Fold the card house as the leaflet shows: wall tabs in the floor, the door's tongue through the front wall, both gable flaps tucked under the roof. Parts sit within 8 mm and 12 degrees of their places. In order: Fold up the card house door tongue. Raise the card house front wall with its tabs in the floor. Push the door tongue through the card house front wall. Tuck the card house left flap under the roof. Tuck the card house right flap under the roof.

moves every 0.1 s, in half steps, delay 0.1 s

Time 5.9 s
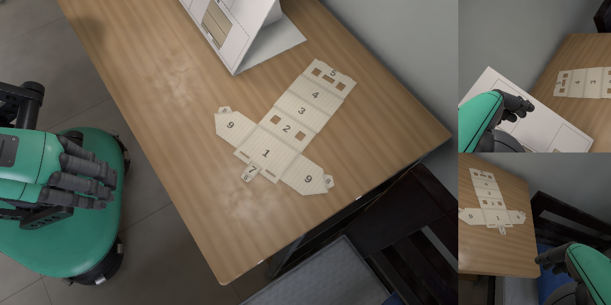C565 R443609291500600500600500503096t515488623i521606624m504606625r487607622l472604602e378601227 L487609380499600500400499495096t515512623i521394624m504394625r487393622l472396602e418623413

hold
L493516488500492500500e496508505
L482544471500478500500e489518512
L476566458500468500500e486522516
L474570455500466500500e488518515
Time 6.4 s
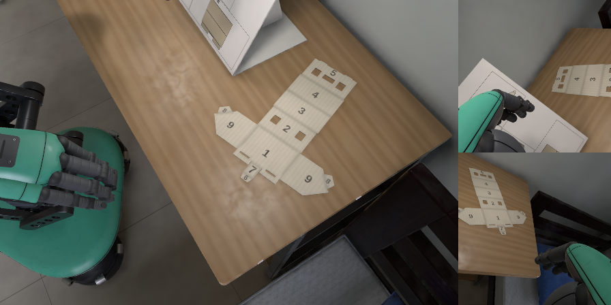C565 R443609291500600500600500503096t515488623i521606624m504606625r487607622l472604602e378601227 L483619374500600500402500479096t515512623i521394624m504394625r487393622l472396602e416626415

L474570455500466500500e491512508
L474570455498468501500e500492519
L474570455498468501500e511470529
L473570458500466500500e521458525
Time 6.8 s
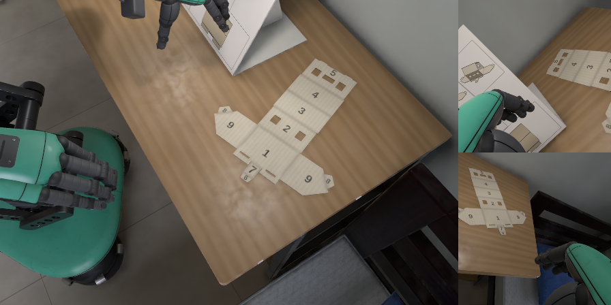C565 R443609291500600500600500503096t515488623i521606624m504606625r487607622l472604602e378601227 L478631366500600500409500460096t515512623i521394624m504394625r487393622l472396602e416624419

L473570458500466500500e521456508
L475570457498466501500e521460492
L481550467497474499500e515472486
L490524485e506488491
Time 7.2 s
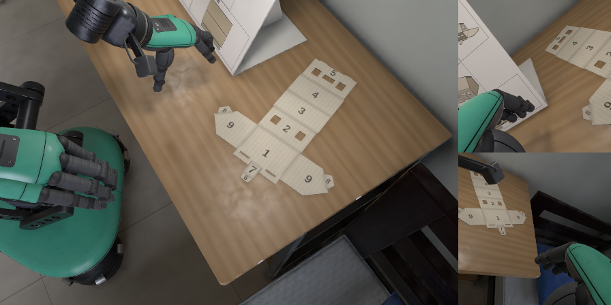C565 R443609291500600500600500503096t515488623i521606624m504606625r487607622l472604602e378601227 L473645357500600500420501440096t515512623i521394624m504394625r487393622l472396602e420617418

R498498501
hold
hold
hold
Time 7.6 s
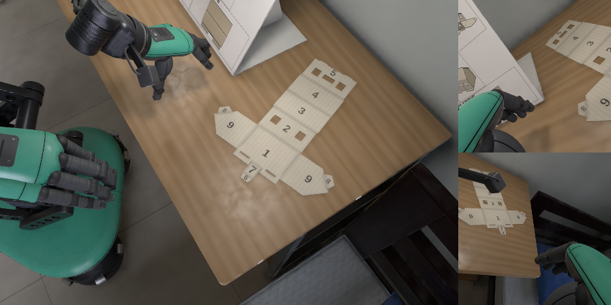C565 R443609291500600500600500504096t515488623i521606624m504606625r487607622l472604602e378601227 L473646357500600500421500439096t515512623i521394624m504394625r487393622l472396602e420616418

R500498500 L500496500
R498488501e498490501 L500486500e498492497
R497472499e496474500 L498470501e490480492
R497454499501500497500e494460502 L498452501e483472487
R496444500e500458504 L497444499e478476481
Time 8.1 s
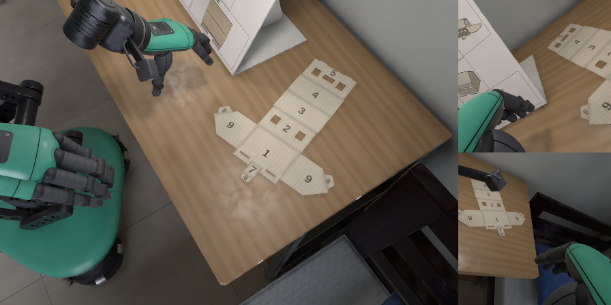C565 R443603291500600500600500504096t515488623i521606624m504606625r487607622l472604602e378597228 L473640357500600500421500439096t515512623i521394624m504394625r487393622l472396602e419613417

R498448501e504462507 L499448498e477480479
R501456502e502464506 L500458500e477478482
R503462501e496462505 L500462500e478474483
R500460500e496460505 L500460500e478472483
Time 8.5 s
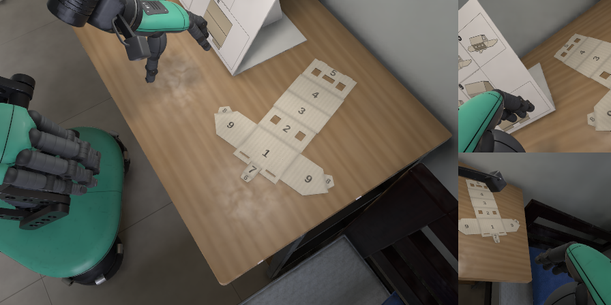C565 R443593291501600500600499504096t515488623i521606624m504606625r487607622l472604602e378589229 L473630357500600500421500439096t515512623i521394624m504394625r487393622l472396602e414608413

R500458500e496460505 L499460498e478472483
R500458500e498460504 L499458498e477472482
R500460500e498460504 L500462500e475476480
R500466500e496462505 L500466500e474480478
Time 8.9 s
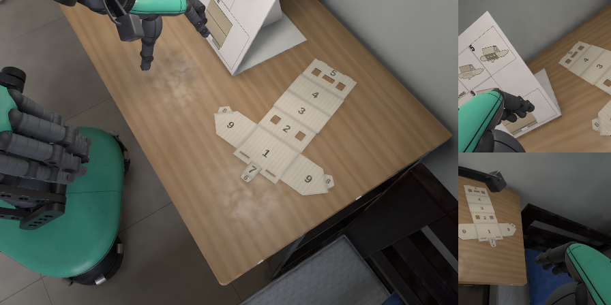C565 R443584291501600500600499504096t515488623i521606624m504606625r487607622l472604602e377580230 L473621357500600500421500439096t515512623i521394624m504394625r487393622l472396602e409602409

R503476501498500501500e491464501 L500478500e472486478
Re494480502 L500492500e476500477
Le487508487
hold
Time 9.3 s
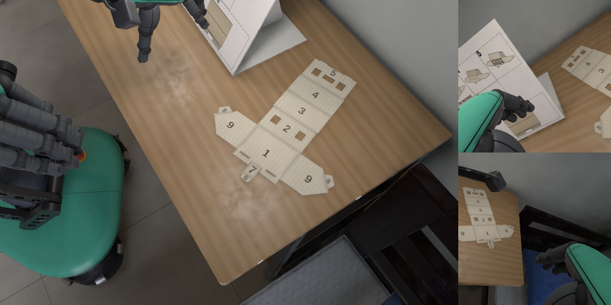C565 R443582291500600499600500504096t515488623i521606624m504606625r487607622l472604602e376576230 L473619357500600500421500439096t515512623i521394624m504394625r487393622l472396602e405601405

hold
hold
hold
B504495503
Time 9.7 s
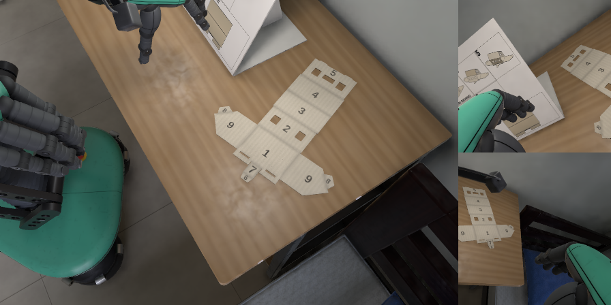C565 R443582291500600499600500504096t515488623i521606624m504606625r487607622l472604602e377576230 L473619357500600500421500439096t515512623i521394624m504394625r487393622l472396602e405601405

B510486508
B517476513
B524468518
B530460522
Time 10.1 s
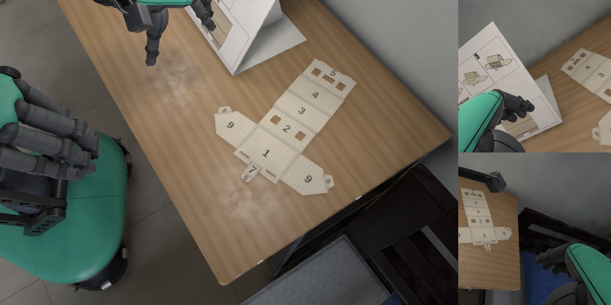C565 R452581287500600499600500507096t515488623i521606624m504606625r487607622l472604602e388576223 L479618354501600500423500436096t515512623i521394624m504394625r487393622l472396602e410601399

B535454526
B538450529
B540447530
B541446530
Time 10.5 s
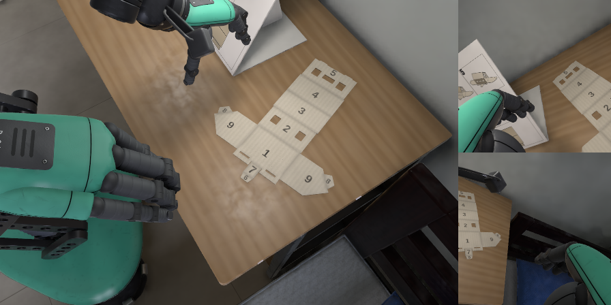C565 R477582275500600499599500516096t515488623i521606624m504606625r487607622l472604602e414576208 L498619344500600500429500430096t515512623i521394624m504394625r487393622l472396602e422601385

B540447530
B538451528
B533456525
R496498505500500500500 B528462521
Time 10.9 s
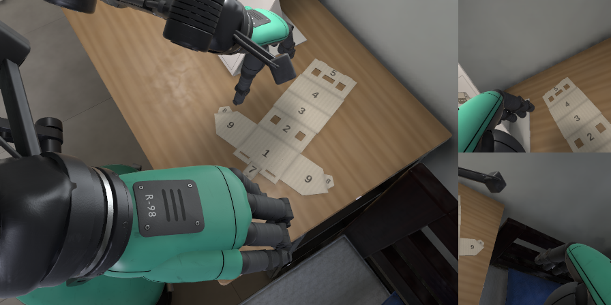C565 R499582267500600500597500524096t515488623i521606624m504606625r487607622l472604602e443576195 L515619337500600500435500424096t515512623i521394624m504394625r487393622l472396602e436601372

B522470517
B515480512
B508490506
hold
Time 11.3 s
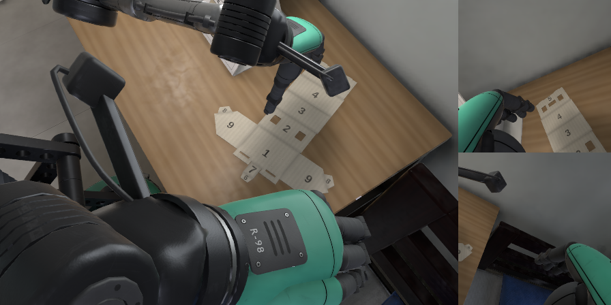C565 R507582264499600500596501527096t515488623i521606624m504606625r487607622l472604602e455576190 L521619335500600500437500422096t515512623i521394624m504394625r487393622l472396602e443601366

R492494505
hold
hold
hold
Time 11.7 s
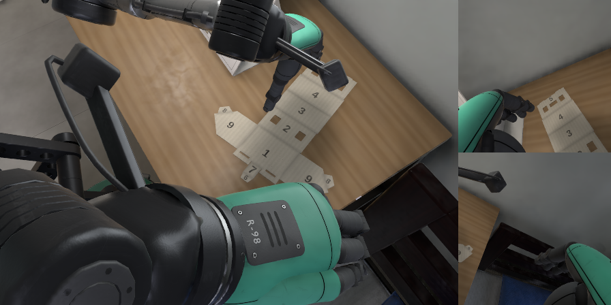C565 R506582265500600499596500527096t515488623i521606624m504606625r487607622l472604602e456576190 L520618336500600500437500422096t515512623i521394624m504394625r487393622l472396602e443601366

hold
hold
hold
hold
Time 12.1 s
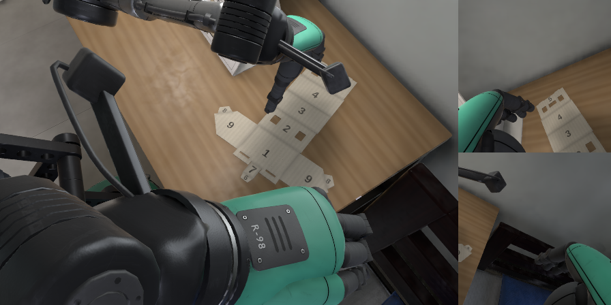C565 R506582265500600499596500527096t515488623i521606624m504606625r487607622l472604602e455576190 L520619335500600500437500422096t515512623i521394624m504394625r487393622l472396602e443601366

hold
L501544497
L499590498
L496614498
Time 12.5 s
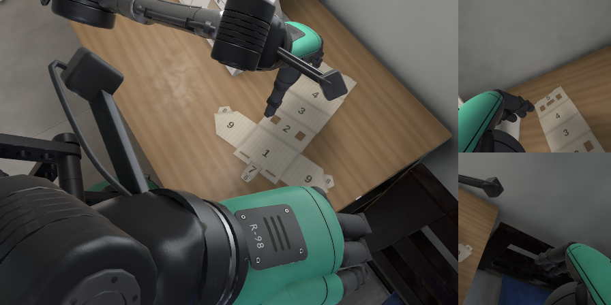C565 R506582265500600500596500527096t515488623i521606624m504606625r487607622l472604602e455576190 L520627335500600500437500422096t515512623i521394624m504394625r487393622l472396602e440605366

L498610497
L498608497
L498602497500498500500e480522494
L498566497
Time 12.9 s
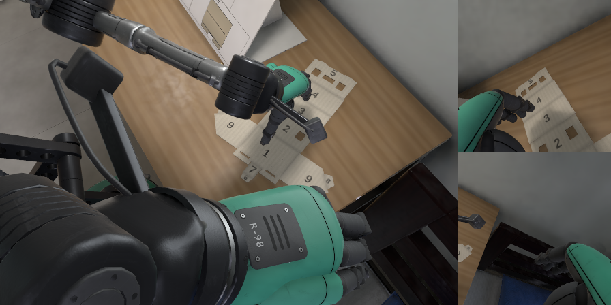C565 R506582265500600499596500527096t515488623i521606624m504606625r487607622l472604602e455576190 L520650334500600500437500422096t515512623i521394624m504394625r487393622l472396602e435611365

hold
hold
hold
hold
L500514500
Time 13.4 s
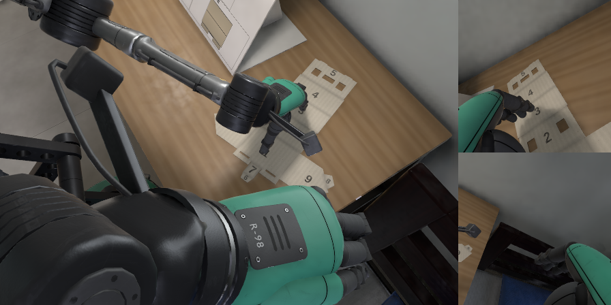C565 R506582265500600500596500527096t515488623i521606624m504606625r487607622l472604602e455576190 L520653334500600500438500422096t515512623i521394624m504394625r487393622l472396602e434612364

L500528500
L500534500
L500530500
L500520500
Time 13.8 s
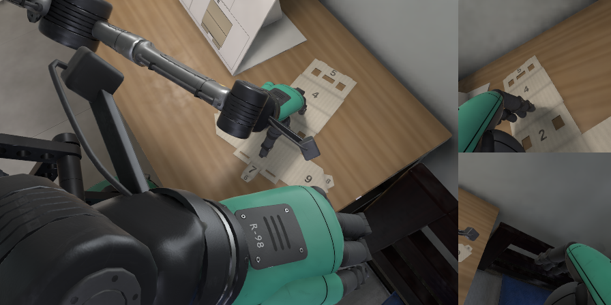C565 R506582265500600499596500527096t515488623i521606624m504606625r487607622l472604602e455576190 L520659334500600500437500422096t515512623i521394624m504394625r487393622l472396602e433613363

hold
hold
hold
L500502500
L500504500
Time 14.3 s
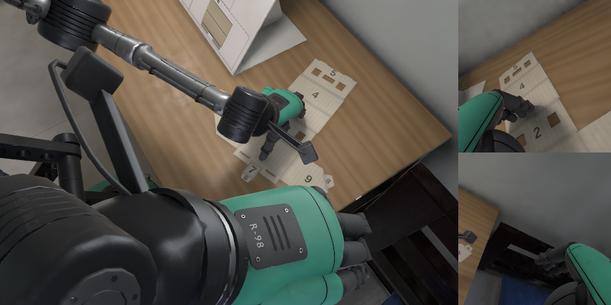C565 R506582265500600500596500527096t515488623i521606624m504606625r487607622l472604602e455576190 L520661334500600500438500422096t515512623i521394624m504394625r487393622l472396602e433613363

L500508500
L500510500
hold
hold
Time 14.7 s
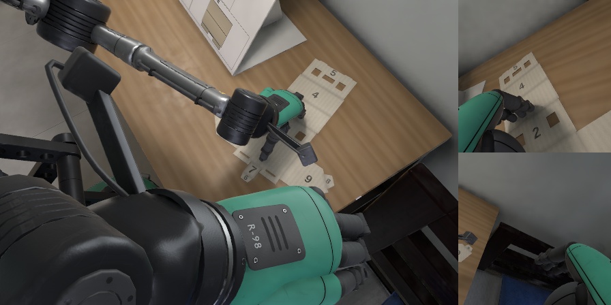C565 R506582265500600500596500527096t515488623i521606624m504606625r487607622l472604602e455576190 L520661334501600501438501422096t515512623i521394624m503393625r487393622l472396602e433613363

hold
L496508500497502502500
L489508498497506502500m501500501
L478508495497510502500
L466508491499514503500m501503502
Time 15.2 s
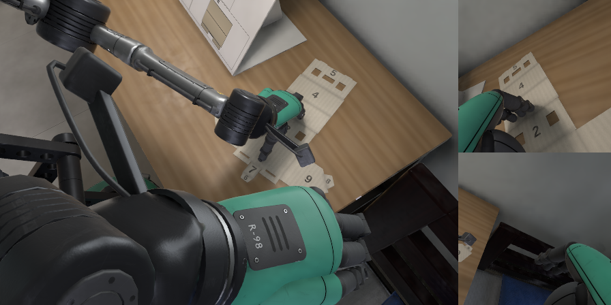C565 R506582265500600500596500527096t515488623i521606624m504606625r487607622l472604602e455576190 L519661334501600501436501424096t515512623i521394624m504390624r487393622l472396602e432614365

L453508489499520503500m500506502
L444508486498524504500m500507502
L437510483498526504500m499508502
L436510481498526504500m499509502
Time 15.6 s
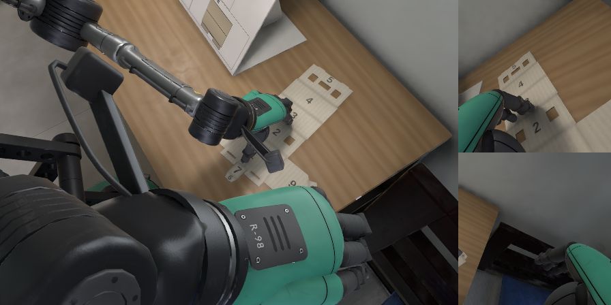C565 R506582265500600500596500527096t515488623i521606624m504606625r487607622l472604602e455576190 L508661331501600501424502435096t516512623i521394624m505389625r487393622l472396602e424618371

L440510484498526504500t499501500m499510502
L445510485498524504500m500511502
L456510487498518504500
L469510492498512504500m500511501
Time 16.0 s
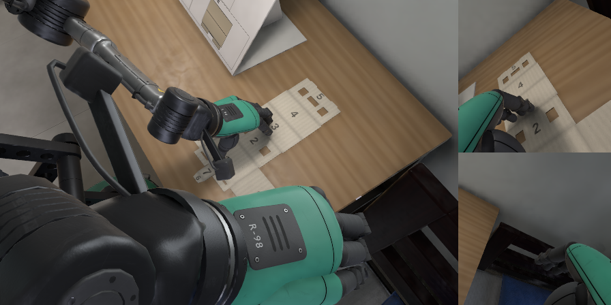C565 R506582265500600500596500527096t515488623i521606624m504606625r487607622l472604602e455576190 L498661328502600501415502448096t515513623i521394624m504390625r487393622l472396602e417621377

L481510496m500512501
L489510498499504506500
Lt499498501m500511502
hold
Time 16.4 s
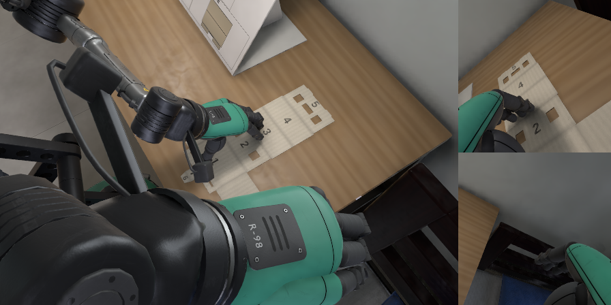C565 R506582265500600500596500527096t515488623i521606624m504606625r487607622l472604602e455576190 L496661327502600501413502451096t515513623i521394624m504393624r487393622l472396602e416621378

L494510499498500504500
L500494500498500501500
L497482499498500504500
L497470499m500505501
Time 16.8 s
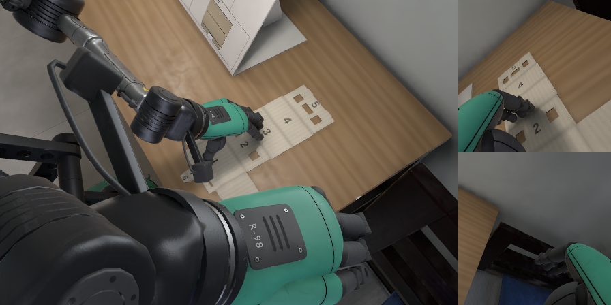C565 R506582265500600499596500527096t515488623i521606624m504606625r487607622l472604602e455576190 L495660327502600501413502451096t515512623i521394624m504401626r487393622l472396602e416621378

L497462499m500494500
L497466499t501501500m500491499
hold
L500494500
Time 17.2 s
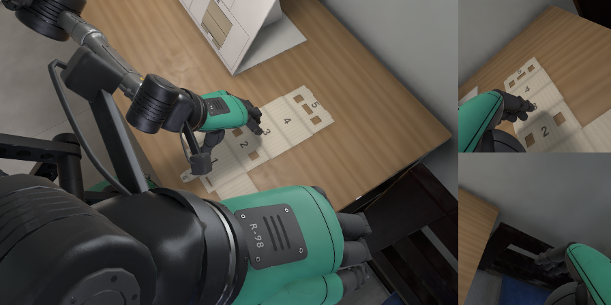C565 R506582265500600500596500527096t515488623i521606624m504606625r487607622l472604602e455576190 L495654327500600500413500451096t515512623i521394624m504396626r487393622l472396602e417620378

hold
hold
Rt505503501i500503499
Rt534524502i501513494m500508499r500503499
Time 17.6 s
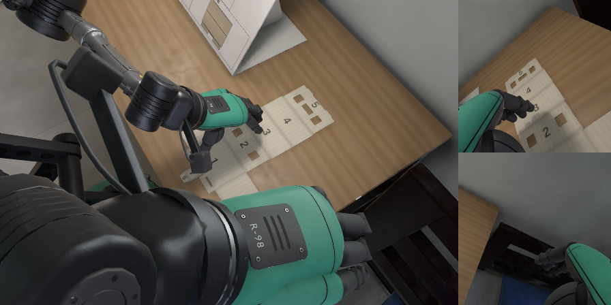C565 R506582265500600500596500527096t516489623i521606624m504606625r487607622l472604602e455576190 L495653327500600500413500451096t515513623i521394624m504394625r487393622l472396602e417620378

Rt556554489i503522488m500522494r499512496l498504497
Rt551579468i505531477m500535486r497524488l494507495
Rt513585454i504523482m500534481r496527484l491513489
Rt483562463m501518487l491515486
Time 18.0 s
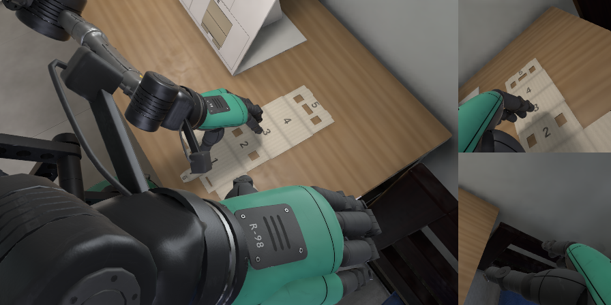C565 R506582265500600499596500527045t576583586i526639603m504647609r484635607l465612597e456576190 L495653327500600500413500451096t515513623i521394624m504394625r487393622l472396602e417620378

Ri501505494m501509491r498510491l494511490
Rt490508496i499498502m500503497r499504496l497505494
Rt497495505i494478518m499484511r500494505
Rt494480511i491445528m499429519r502454519l501481512
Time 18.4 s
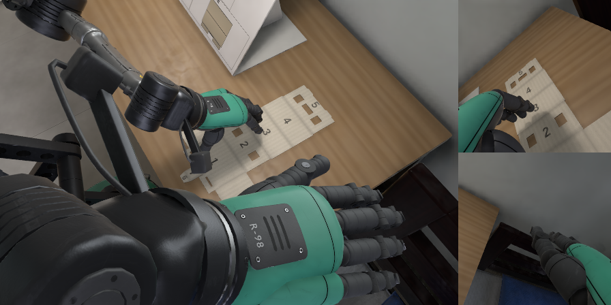C565 R506582265500600500596500527026t559599578i524634607m504646608r483639604l461619589e455576190 L495653327500600500413500451096t515513623i521394624m504394625r487393622l472396602e417620378

Rt484467511i492422520m501401486r505413500l510440511
Rt472458501i498434505m503422458r506416460l515424481
Rt473464496i501464496m502468459r505453451l512447459
Rt481477495i501487497l508482464
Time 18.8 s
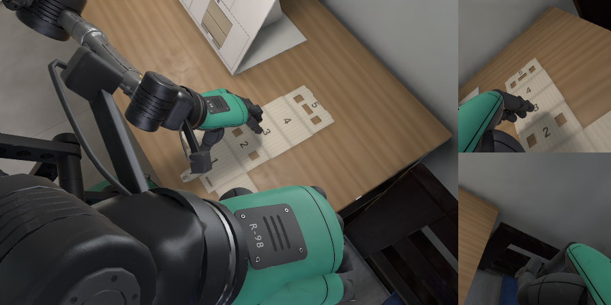C565 R506582265500600500596500527000t531555586i517551626m506545583r489541579l475540576e455576190 L495653327500600500413500451096t515513623i521394624m504394625r487393622l472396602e417620378

Rt490490495i500497499m500498493r501498491l503498485
Rm500499495r500500494l501500495
Rt499499497 Lm500501500
Rt499499499r500501497 Li498500500m500515500r500508501l500501501
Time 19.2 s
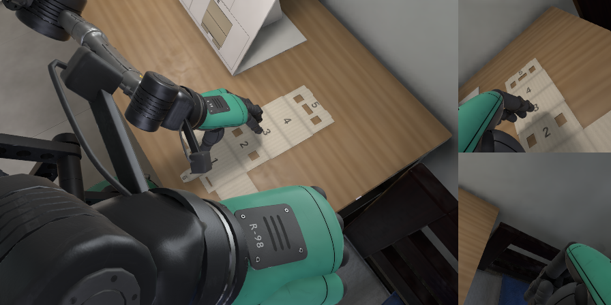C565 R506582265500600499596500527000t522545581i517548625m506543575r490540567l478539560e455576190 L495653327500600500413500451096t515513623i521394624m504394625r487393622l472396602e417620378

Li496500500m500544487r500538496l502520507
Li495500499m502556462r502562471l505552498
Lm502539455r502551451l507561471
Lm502516470r503523453l505538452
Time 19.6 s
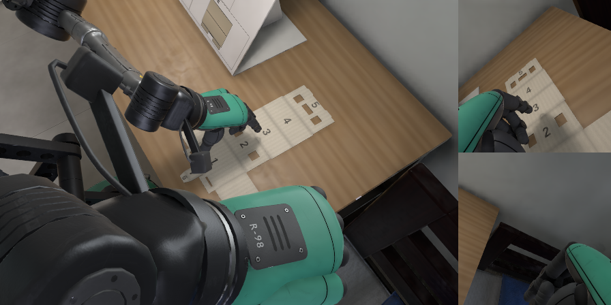C565 R506582265500600500596500527000t521544581i517548625m506543574r490540566l478539560e455576190 L495653327500600500413500451074t515513623i516395624m506453590r489456592l477450598e417620378

Ll502511465
Lm500501494l500499484
Lm500500495r500500498
Lt500499501i500504502r500500499l500500497
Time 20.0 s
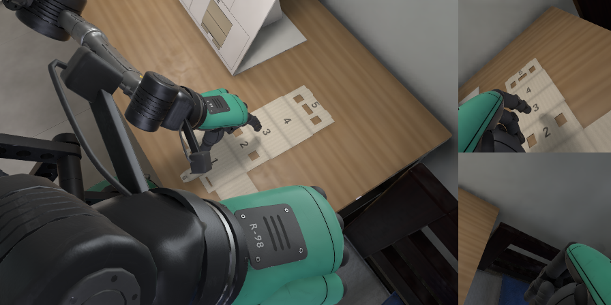C565 R506582265500600500596500527000t521544581i517548625m506543574r490540566l478539560e455576190 L495653327500600500413500451072t515513623i516394623m506456575r490460567l479461560e417620378

R495524515507492500500 L495500496t499493501i499514502
R489558535518484503500 L485500491t499488501i499518497
R485582547525478503500 L480500487500498500500t500486501
R485586552529476501500 L477500486i500509488
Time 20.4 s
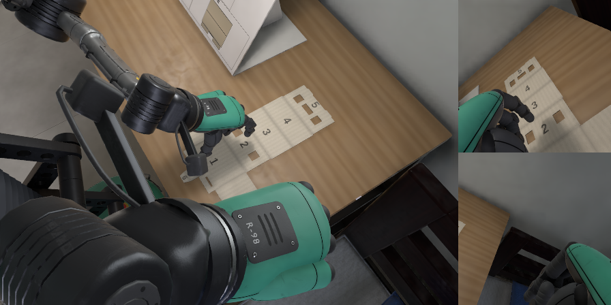C565 R505592271498600510593498536000t521544581i517548625m506543574r490540566l478539560e449578186 L493654326500600500413500451052t515501626i515413622m506456574r490460566l478461559e417621378

R487586554529474501500 L477502486i501511486
R487584554529474501500 L478502488502498499500t500499497i502510489
R487584554529476501500 L481502488t500494493i502510495
R488586552529476501500 L480500487t500489484i501508499
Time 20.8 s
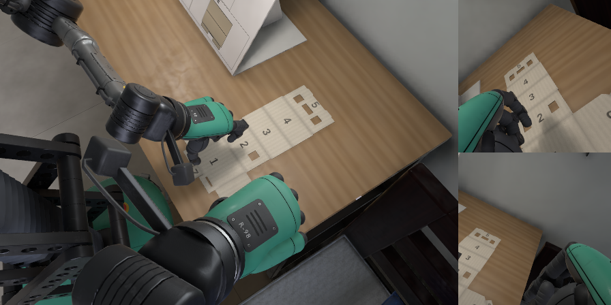C565 R502609283494596528585490551000t521544581i517548625m506543574r490540566l478539560e442585185 L488654323501600501414501450038t516494622i517426608m506456574r490460566l478461559e415622377

R488588552527476502500 L477502486t500489485
R488588552527476502500 L480502487t501491490e497502499
R488588555529476501500 L480502487500498500500t501491496
R489588554529476501500 L481502488t501495499i500501499
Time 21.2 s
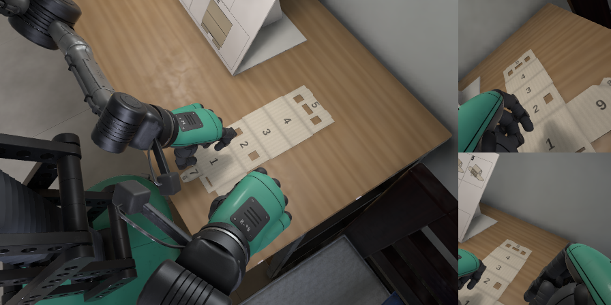C565 R499627294486588544575480563000t521544581i517548625m506543574r490540566l478539560e438598190 L484654320501600501414501449021t516480607i517432608m506457574r490460566l478461559e414623376

R489590554527476502500 L478504488t500497499i501506498m500500498r500500498l500499499
R488590552527478502500e488570555 L478504488502500499500t500501500i500501500m501500500r499500500l501500500
R489592550522482501500 L478506488t500499499m500500501
R488592545514490500500 L480508487t500499500i499497501m500500501r500500501l500500501
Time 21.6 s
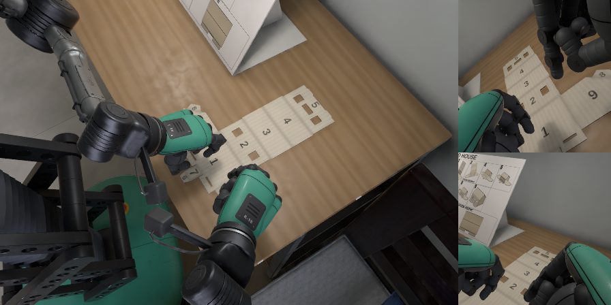C565 R496648307476578557564468570000t521544581i517548625m506543574r490540566l478539560e435611200 L479655317501600502414502449017t517477606i517433608m506457574r490460566l479461559e412624375

R493566533 L481508488499498498500t501497500
R495530515502498499500 L481510488i500499500
L481512488502500499500
L484514489502500499500t500499500
